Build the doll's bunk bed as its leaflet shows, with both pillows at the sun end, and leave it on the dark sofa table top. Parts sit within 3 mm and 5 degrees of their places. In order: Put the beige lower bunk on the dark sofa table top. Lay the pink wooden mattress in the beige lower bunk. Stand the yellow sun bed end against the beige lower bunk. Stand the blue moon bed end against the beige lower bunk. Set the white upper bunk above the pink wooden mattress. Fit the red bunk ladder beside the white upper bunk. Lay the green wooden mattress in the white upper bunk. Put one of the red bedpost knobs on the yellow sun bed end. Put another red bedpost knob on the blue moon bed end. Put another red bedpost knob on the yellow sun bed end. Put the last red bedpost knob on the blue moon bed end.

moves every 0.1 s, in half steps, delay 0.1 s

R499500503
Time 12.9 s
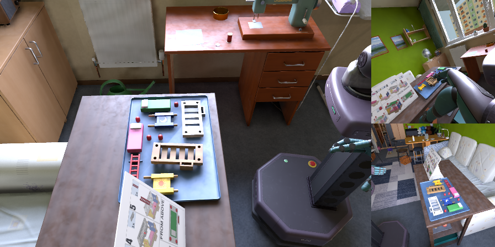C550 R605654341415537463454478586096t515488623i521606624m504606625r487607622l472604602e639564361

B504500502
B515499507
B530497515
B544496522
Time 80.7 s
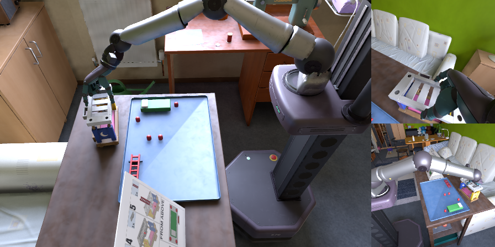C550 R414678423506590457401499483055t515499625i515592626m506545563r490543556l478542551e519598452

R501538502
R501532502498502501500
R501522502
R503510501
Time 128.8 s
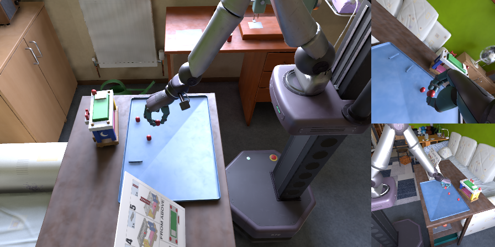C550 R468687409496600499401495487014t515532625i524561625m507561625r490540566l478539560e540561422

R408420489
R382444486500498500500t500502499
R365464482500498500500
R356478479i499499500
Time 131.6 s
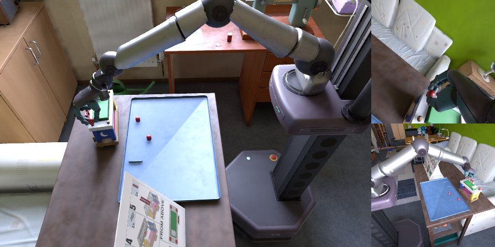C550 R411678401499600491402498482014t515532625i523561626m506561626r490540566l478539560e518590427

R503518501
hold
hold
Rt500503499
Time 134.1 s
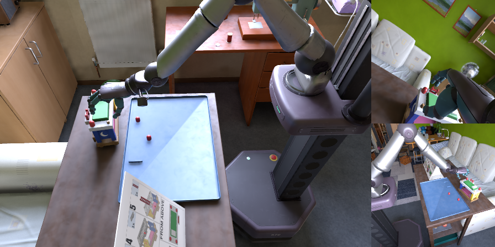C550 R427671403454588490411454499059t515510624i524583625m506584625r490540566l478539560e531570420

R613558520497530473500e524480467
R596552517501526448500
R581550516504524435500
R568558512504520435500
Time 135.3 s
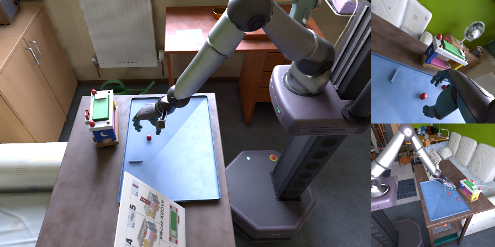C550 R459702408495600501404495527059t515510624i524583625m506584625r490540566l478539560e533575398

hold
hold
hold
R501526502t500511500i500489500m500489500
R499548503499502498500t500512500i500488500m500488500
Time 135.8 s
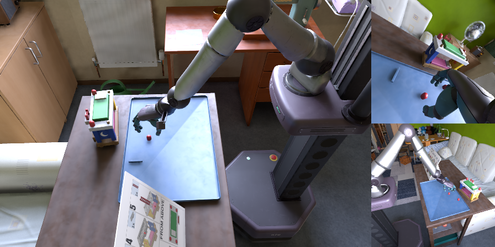C550 R459702408495600501404495526058t515510624i524583625m506583625r490540566l478539560e532575398

R499560503t500512500i500488500m500488500
R499550503t500510500i500488500m500488500
R501530502500500500500t500510500i500489500m500489500
Rt500509500i500495500m500494500
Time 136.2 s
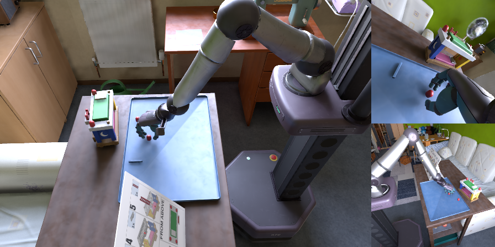C550 R459711408496600501404496527027t515525625i524567625m506567626r490540566l478539560e527581399

R501504502t500504500i500496500m500496500
Rt500500499i500499500m500499500
Rt501506498i499496499m500496498r500500499l501500499
Rt501512496i499494498m500494497r500500497l501500497
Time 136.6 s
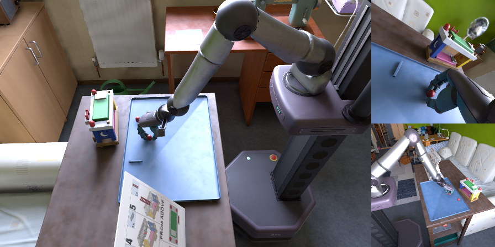C550 R459712408496600501404496527018t515529624i524561625m506561626r490540566l478539560e526582399

Rt502518495i499492498m500492497
Rt502518494i499491497m499491497r500500497l501500497
R499486503501500502500t501516495m499492497r500500497l501500497
R497460507501498504500t501513496i498492497m500494497r500500497
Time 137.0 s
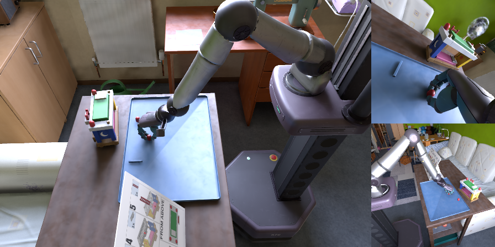C550 R459712408496600501404496527010t515534623i524559625m506558624r490540563l479539556e526582400

R483432518501496516500t501511497i498494498m500495498r500500497l500500498
R465410538501494531500t501508498i499496499m500497499r500500497l500500498
R444402560503492544500t500506498i499497499m500498499l500500498
R428400573503490554500t500504499i500497499r500501498l500501498
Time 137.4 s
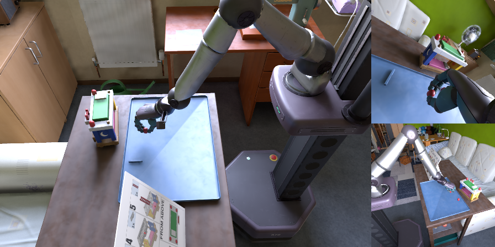C550 R455701412486599502404486525011t515533623i523560625m506558624r490540559l479539553e529577404

R420400578501488548500t500503499i500498499m500499499
R414400580499486534500t500502500m500499500r499502499l500501500
R410398580500486510500l500501500
R403398582500488486500t500504499i499497499
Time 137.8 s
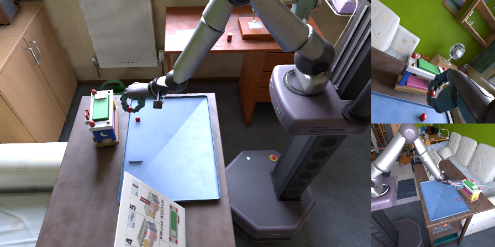C550 R440685424462593501409463518012t515532624i524560625m506559625r490541558l479540552e529572422

R402402580501488463500m500498499r500501500
R401410582502488450500t500504499m500499499
R416442572504490449500t500502499r500500501l500500501
R443496551502492460500
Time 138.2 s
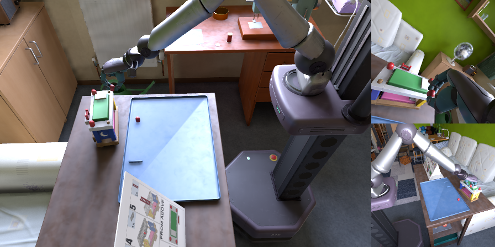C550 R423670438481598500402481511012t515533624i524560625m506559624r490542558l478541552e531570431

R470540530500496476500t501504499
R489554512500498490500t501507498i499496499m500497499r500501499
R498542504t501510498i499495499m500496499l500501499
Rr500501498l500501498
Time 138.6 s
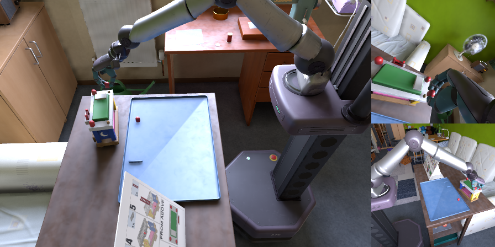C550 R418675443496600500400496509011t515533623i523560625m506558624r490542558l478541553e525579434

Rt501508498
Rt500505499i499496499m500498499
Rt500503499i500497499m500499499
Rt500501499i500498499r500500501l501499501
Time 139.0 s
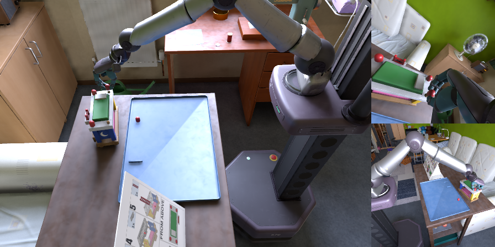C550 R418677443496600501400496508011t515533624i523560625m506558625r490543556l478542551e524580434

R503500501t500500499i500499500m501500500r500499502l501499502
R501504502496500501500r500499503l501499503
R501510502491500501500t500504499i499498499m500499500r500499503
R501516502491500501500t501507499i499496499m499497499r500500501
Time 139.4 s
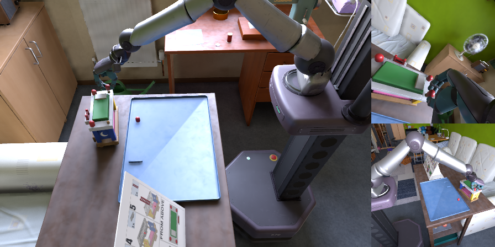C550 R418677443496600499400496508013t515531623i524560625m507559625r490542559l479541554e524581434

R501518502r500501498l500501498
R503518501t501508499i499496499
R503516501t501506499m500497499r500501497
R503510501t500504499
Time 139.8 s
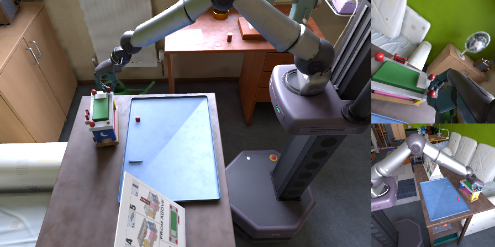C550 R418680443495600496400495509011t515533624i523560625m506559625r490543558l478542552e523582437

Rt500502499i500497499m500498499r499500500
Rt500501500i500498500m500499500r500499502l501499502
Rr500499503
Rt500501500i500499500m501500500r500499503l501499503
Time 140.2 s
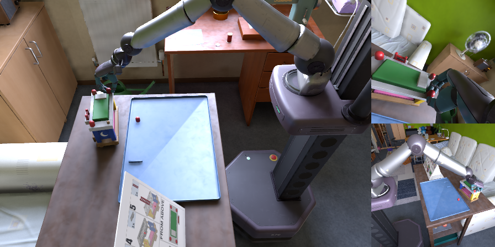C550 R418681443495600496400495509012t515532624i524559626m506558625r490542558l479541553e523583437

Rr500499503l500499503
Rt500501500r500500501l500500501
Rt500501500i499500500m499500500r500500498l500500499
R503496501t500498500i500502500m499502500r500500498
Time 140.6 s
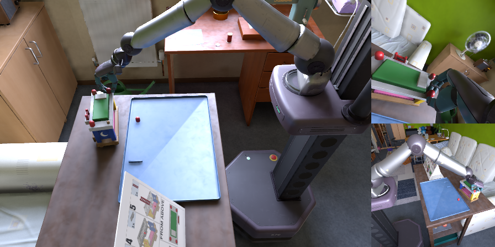C550 R418681443495600496400495509013t515531625i524560626m507559625r490541561l479540555e523583437

Rt500496500i500504500m499504500r500500498
Rt500491500i500511500m500511500r500500501
Rt500490500i500513500m500513500r500500502l500500502
Rl501498503
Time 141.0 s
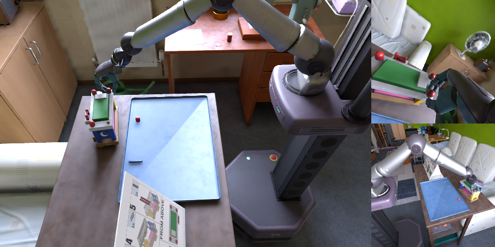C550 R418681443495600496400496509027t515525625i524567626m506566625r490541560l479540554e523583437

Ri500504500r500500502
Rr500500502l501499502
R501492502t500495500i500505500m501505500r500500502l500500502
R503470501t500490500i500510500m501510500r500500502
R507446500502498506500r500500502
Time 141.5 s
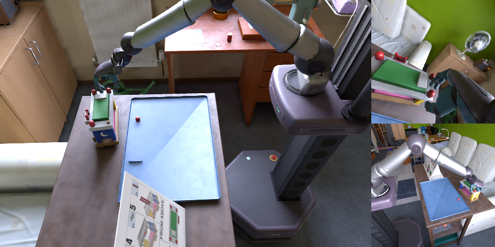C550 R418681443495600496400496509041t515519625i524575626m506575625r490541563l479538558e523583437

R526440492504490524500r500500502l500501501
R550452485509482542500
R578484476515472555500r500499501
R592508469519466553500r500499501
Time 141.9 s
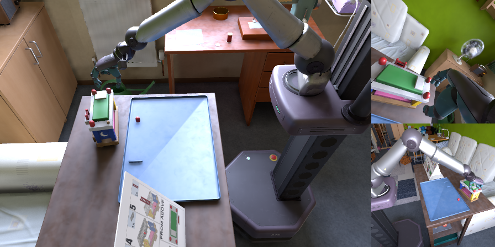C550 R421673442485599498401485504058t514510625i524584626m507583625r490541565l479539559e529575441

R597524461516460523500
R590530458510458486500
R575548464504462456500
R559566472500468447500
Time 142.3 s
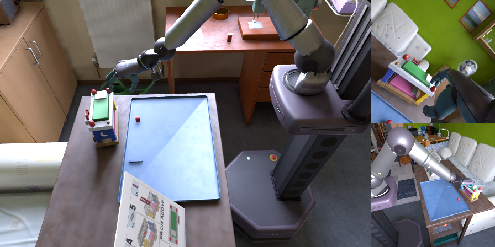C550 R435675437468595502407469481059t515510624i524584626m507584625r490540566l479539559e538572458

R540584485499478455500
R526592492497486471500
R514592495499494484500
R508584497
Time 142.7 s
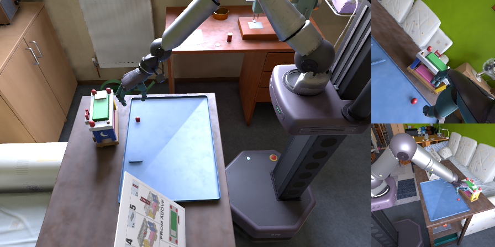C550 R444688433493600499406493467059t515510624i524584626m507584625r490540566l479539559e535578462

R504568499
R503550501
R503528501
hold
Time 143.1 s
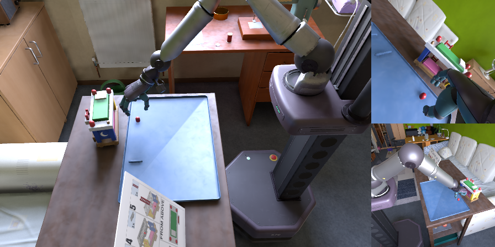C550 R445701433496600499406496466059t515510624i524584626m507584625r490540566l479539559e530586463

R502502499
hold
hold
R500502500t500501500m500499500
R500524500t500512500i500489500m500488500
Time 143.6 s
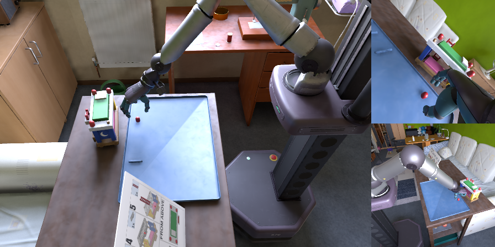C550 R445702433496600499406496466059t515510624i524584626m507584625r490540566l479539559e530587463

R499546498498500501500
R499556498t500511500i500488500m500488500
R499548498t500510500i500486500m500488500
R502530499t500510500m500489500
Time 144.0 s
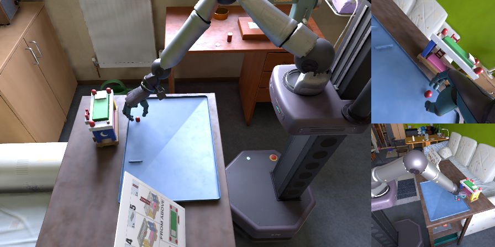C550 R444710432496600498406496466034t515522625i524571626m507570625r490540566l479539559e527592465

Rt500509500m500495500
Rt500505500i500497499m500497500
Rt501502499i500498499
Rt501507498i499496499m499495499r500500499l500500499
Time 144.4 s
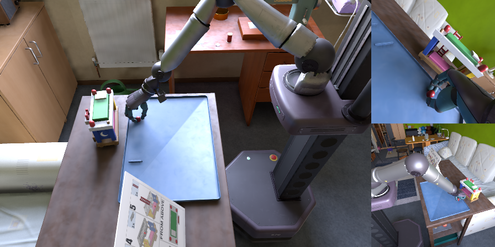C550 R444712432496600498406495466017t514530625i524561625m507562625r490540566l479539559e526595465

Rt501503499i500500501m500499500r499500500l501500500
Rt500502500i500501500
Rt501505499i500498499m500498499r500500499
Rt501508498i499496498m500496498r500500497l500500497
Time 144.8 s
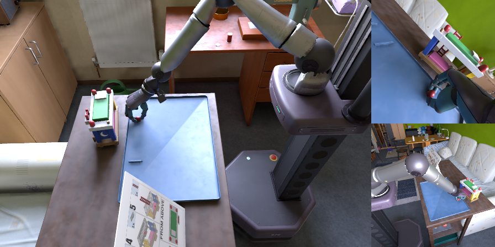C550 R444712432496600498406496466015t515531624i524561626m507561625r490540566l479539559e526595465

R502484499t501506499
R502456499m500497499r500500497
R500426500t500506499r500500497l501501498
R502404499t500505499m500498500l501501498
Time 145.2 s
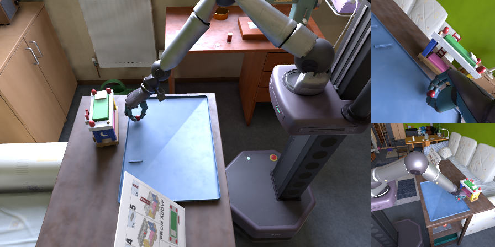C550 R444709432496600498406496466013t515532624i523560625m507559625r490540563l479539556e527593465

R497394492500498500500t500504499i500498500m500499500r500501497l500501498
R489390481t500503499i500499500
R477388462500496500500t500502499m499500500r500501499
R466390443500494500500t500501500i500499500r500501501l500499501
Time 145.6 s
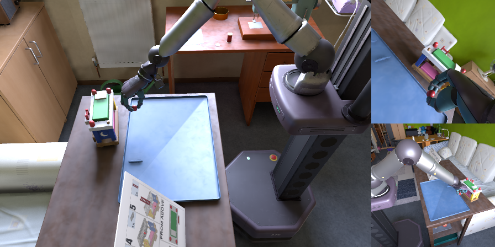C550 R443691431496600498406495466013t515532624i523560625m507560625r490541560l478541554e532582462

R454394425500492500500r500500502l501499502
R444400410500492500500r500500503
R437412400500490500500l501500502
R434428395500490500500m501500500r500500502
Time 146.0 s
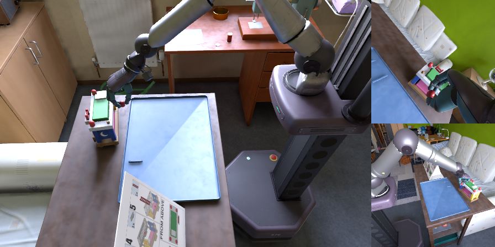C550 R435674418496600498408495462014t515531625i524560626m506560625r490541562l479540556e533575453

R446470413500492500500t500501500l500500502
R464520440500494500500r500500501
R484554470i500500499r500500501
R495556489t500501499
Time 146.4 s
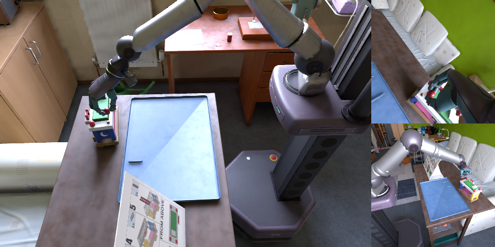C550 R426670404497600498410496458015t515531625i524560626m507560625r490541564l479540558e528577442

R501536497
R501518502
Rt500503499i500498500
Rt500504499m500498499r500500499l500500499
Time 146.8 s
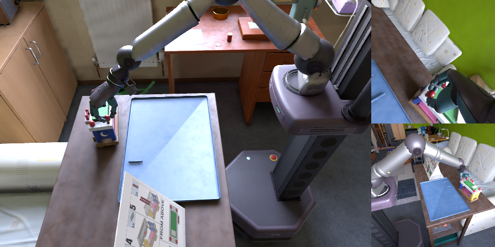C550 R426677403496600498410496457015t515531624i524561625m507560625r490541564l479540558e524581441

Rr500500498l500500498
R503498501t500504499i499498499r500500497
Rt501505499i499497499m499498499l500501498
R501498497506500498500r500501498l501501498
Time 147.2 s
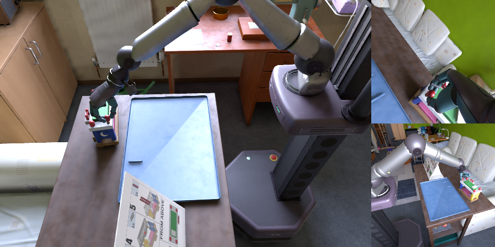C550 R425677403496600498410496457013t515532624i523560625m507560625r490541562l478540556e524582442

R498500497508500497500r500501498
R498502497508500497500l500500498
R499506498r500500498
R501514502
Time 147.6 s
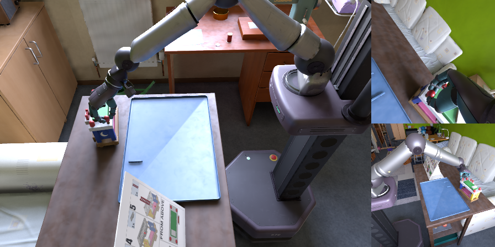C550 R425677403498600501410499457013t515532624i523560625m506560625r490542560l479541554e524581439

R503520501
R503520501
R503516501
hold
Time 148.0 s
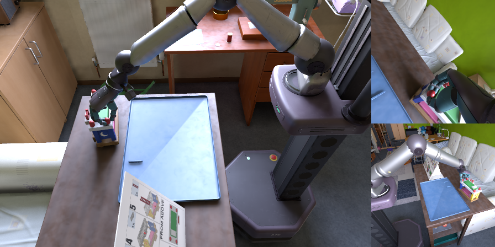C550 R425680403498600502410499457013t515532624i523560625m506560625r490541559l478540553e523583438

hold
hold
Rt500504499
R503496501t500502500i500499500m500499500
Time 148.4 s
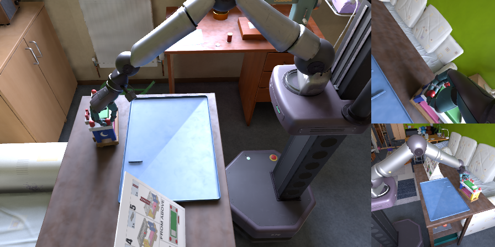C550 R425681403498600502410499457013t515532624i523560625m506560625r490541559l478540553e522583438

R503494501t500499500i500501500m500501500
R503488501t500497500i500503500m500503500
R503470501t500495500i500505500m500505500
R504446502t500489500i500511500m500512500r500500502l500500502
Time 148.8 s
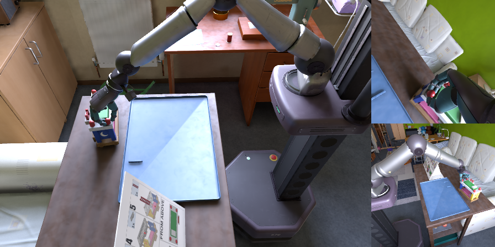C550 R425680403498600502410499457017t515530624i523562625m506562625r490541559l478540553e523583438

R515422504t500491500i500510500r500499504l500500503
R528408505m500508500r500499504l500500503
R545400506r500499505
R556398508r500500502l500500502
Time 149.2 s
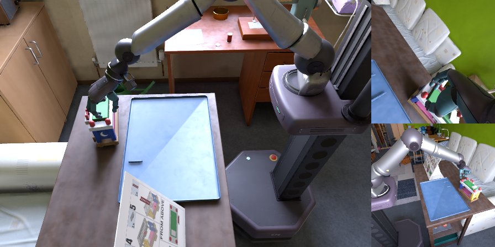C550 R428668403498600502410499457037t514521624i523573625m506573625r490540563l478540556e527577438

R560406510r500500503l501499503
R556418508
R545440506
R532458505
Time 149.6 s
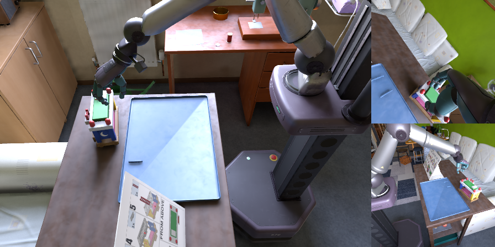C550 R437653405497600502410498457038t514520624i523573625m506574625r490540566l479539559e538565439

R519478504
R509488503
hold
hold
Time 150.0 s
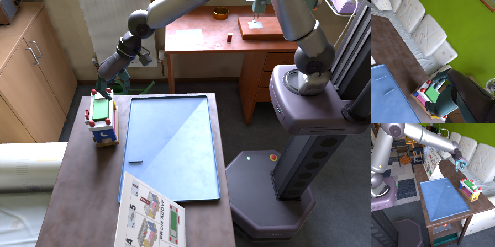C550 R440649405498600502410499457038t514520624i523573625m506574625r490540566l479539559e543561440

hold
hold
hold
hold
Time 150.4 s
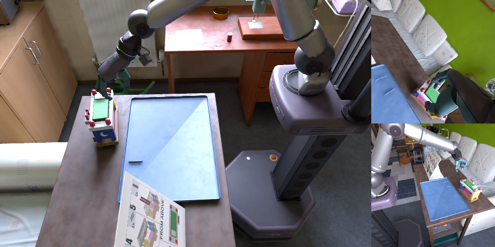C550 R440649405498600502410499457038t514520624i523573625m506574625r490540566l479539559e543561440

hold
hold
hold
hold
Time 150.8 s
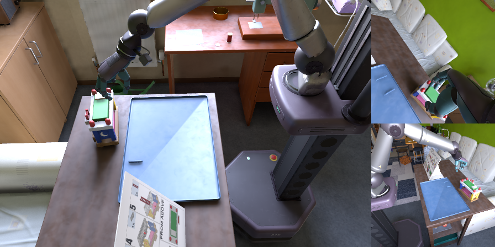C550 R440649405498600502410499457038t514520624i523573625m506574625r490540566l479539559e543561440

done
